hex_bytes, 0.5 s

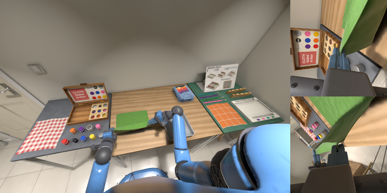R 37 672 351, -77 64 -1, 60 72 -35, 2. L -237 669 292, -15 54 83, 10 84 -53, 2. Base. Camera 845, 0 74 68, 100 0 0

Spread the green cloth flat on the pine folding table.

6C2AA393E7BD76E6CCFFF800B347778307F2800FF4800800800
